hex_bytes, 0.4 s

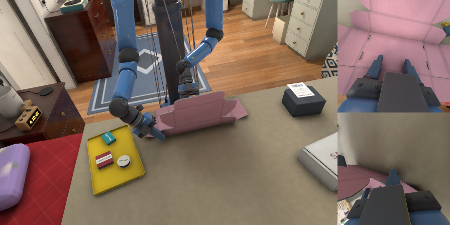R -125 670 597, 62 78 -6, -77 58 -27, 0. L 21 680 773, 12 54 -83, -99 0 -14, 60. Base. Camera 716, -9 66 74, 99 14 0

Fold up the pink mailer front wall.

50466F86462A8DF774FEE8008008008008008005B7800800800
